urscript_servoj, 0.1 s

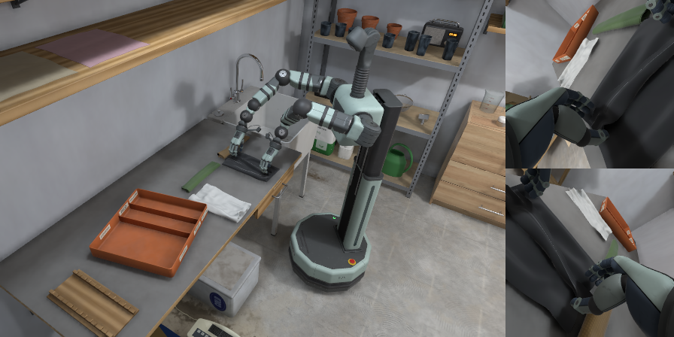R joints 99 27 49 74 17 -15 -82, 608 -125 895, 1 1 -100, 61 79 1, 44, tips 13 11 105, 18 68 105, 3 68 105, -11 68 102. L joints 107 -21 46 87 75 0 59, 471 18 891, 1 3 -100, -71 -71 -2, 44, tips 12 -11 105, 17 -68 105, 3 -68 105, -11 -68 102. Torso joints 783. Base. Camera 740 1450 2039, -11 -78 -62, -99 11 3
servoj([1.7239, 0.4788, 0.8522, 1.2972, 0.2884, -0.2568, -1.4298]) # right
rq_move(116) # right
set_thumb([0.013, 0.011, 0.105]) # right
set_index([0.018, 0.068, 0.105]) # right
set_middle([0.003, 0.068, 0.105]) # right
set_ring([-0.011, 0.068, 0.102]) # right
servoj([1.8695, -0.3711, 0.8082, 1.5193, 1.3095, -0.0036, 1.0338]) # left
rq_move(114) # left
set_thumb([0.012, -0.011, 0.105]) # left
set_index([0.017, -0.068, 0.105]) # left
set_middle([0.003, -0.068, 0.105]) # left
set_ring([-0.011, -0.068, 0.102]) # left
set_torso([0.783])
set_base([0.000, 0.000, 0.0000])

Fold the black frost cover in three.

servoj([1.7773, 0.4785, 0.8547, 1.3182, 0.3187, -0.2754, -1.4051]) # right
rq_move(106) # right
set_thumb([0.013, 0.009, 0.105]) # right
set_index([0.018, 0.069, 0.105]) # right
set_middle([0.003, 0.069, 0.105]) # right
set_ring([-0.011, 0.069, 0.102]) # right
servoj([1.9247, -0.3520, 0.8431, 1.5549, 1.3248, -0.0312, 1.0258]) # left
rq_move(107) # left
set_thumb([0.012, -0.010, 0.105]) # left
set_index([0.017, -0.069, 0.105]) # left
set_middle([0.003, -0.069, 0.105]) # left
set_ring([-0.011, -0.069, 0.102]) # left
set_base([0.000, 0.000, -0.0005])
